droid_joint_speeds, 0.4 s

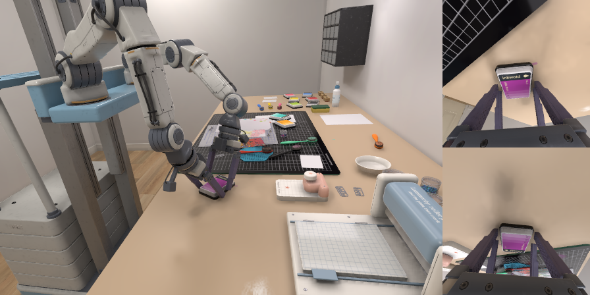R joints 31 61 109 73 31 -162, 673 -279 16, 25 43 -87, -87 50 0, 80. L joints -35 81 49 36 53 -108, 692 -248 23, -24 -41 -88, 86 -51 0, 80. Torso joints 761. Camera 840 -888 420, -18 90 -39, 98 16 -8

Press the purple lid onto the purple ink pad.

[0.07, -0.20, 0.10, -0.23, 0.05, 0.18, 0.00, 0.05, -0.20, 0.18, -0.02, 0.04, -0.02, 0.00, 0.001]
